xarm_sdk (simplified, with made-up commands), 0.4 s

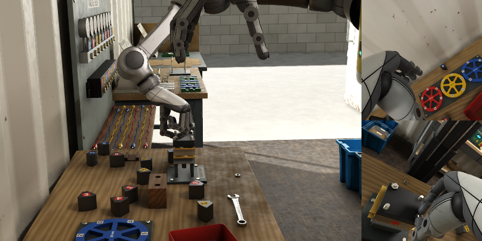R 571 -190 973, 0 -1 -100, -97 24 0, 0, tips 18 39 122, 19 62 124, 7 47 75, -11 44 67. L 499 343 1265, 0 0 -100, -100 0 0, 104, tips 9 10 133, 25 -112 135, 6 -113 135, -11 -113 131. Base. Camera 571 1071 1349, -1 -97 -25, -100 2 -2
right.set_servo_cartesian([570.9, -190.4, 973.4, -179.9, -0.3, -103.6])
right.set_gripper_position(0)
right.move_thumb(17.8, 38.8, 121.8)
right.move_index(19.3, 61.7, 123.7)
right.move_middle(7.2, 47.1, 75.2)
right.move_ring(-10.7, 44.2, 67.3)
left.set_servo_cartesian([499.1, 343.3, 1265.2, 179.9, 0.0, -89.9])
left.set_gripper_position(850)
left.move_thumb(8.8, 9.9, 133.1)
left.move_index(24.9, -112.5, 134.8)
left.move_middle(6.5, -112.6, 135.3)
left.move_ring(-11.4, -113.1, 131.3)
base.move(0.0, 0.0, 0.0)

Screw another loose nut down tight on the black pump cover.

right.set_servo_cartesian([571.6, -192.1, 970.4, -179.8, 0.1, -157.3])
right.move_thumb(17.8, 43.6, 120.6)
right.move_index(19.8, 56.5, 121.1)
right.move_middle(7.1, 46.9, 75.6)
right.move_ring(-10.7, 43.9, 67.5)
left.set_servo_cartesian([499.1, 342.4, 1265.5, 179.9, 0.1, -89.9])
